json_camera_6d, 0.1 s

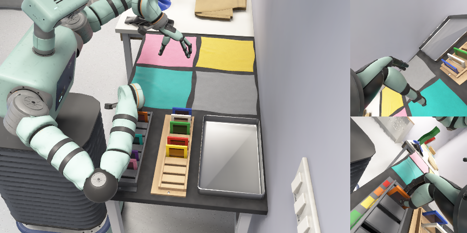R -135 -15 1306, 1 67 74, 12 -74 66, 16, tips 13 25 104, 18 53 105, 4 54 105. L -2 -220 1290, 0 72 70, -99 -8 8, 81, tips 13 10 103, 18 -89 104, 3 -90 105. Base. Camera 973, 0 -72 -70
{"right": {"position": [-0.135, -0.015, 1.306], "rotation": [-0.993, -0.085, 0.084, 0.120, -0.739, 0.663], "gripper": 0.016, "thumb": [0.013, 0.025, 0.104], "index": [0.018, 0.053, 0.105], "middle": [0.004, 0.054, 0.105]}, "left": {"position": [-0.002, -0.220, 1.290], "rotation": [-0.113, 0.692, -0.713, -0.994, -0.078, 0.082], "gripper": 0.081, "thumb": [0.013, 0.010, 0.103], "index": [0.018, -0.089, 0.104], "middle": [0.003, -0.090, 0.105]}, "base": [0.000, 0.000, 0.000]}

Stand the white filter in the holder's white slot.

{"right": {"position": [-0.135, -0.017, 1.304], "rotation": [-0.994, -0.079, 0.078, 0.111, -0.734, 0.670], "gripper": 0.016, "thumb": [0.013, 0.025, 0.104], "index": [0.018, 0.053, 0.105], "middle": [0.004, 0.053, 0.105]}, "left": {"position": [-0.002, -0.220, 1.290], "rotation": [-0.113, 0.693, -0.712, -0.994, -0.078, 0.082], "gripper": 0.081, "thumb": [0.013, 0.010, 0.103], "index": [0.018, -0.089, 0.104], "middle": [0.003, -0.090, 0.105]}, "base": [0.000, 0.000, 0.000]}
